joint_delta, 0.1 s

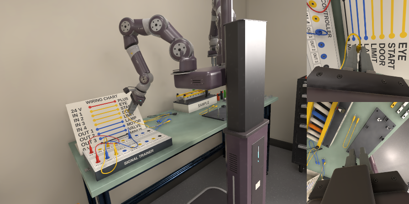R joints 42 5 20 114 1 41 3, 300 -399 1179, 1 0 -100, -70 -71 -1, 13. L joints 35 38 31 130 -1 -55 -135, 334 377 995, 48 32 -82, 87 -26 41, 11. Torso joints 873. Base. Camera -532 777 1240, 82 -54 -22, -57 -82 -12

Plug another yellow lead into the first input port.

R500499500501499499501500 L632508504476428486314490 B500500500
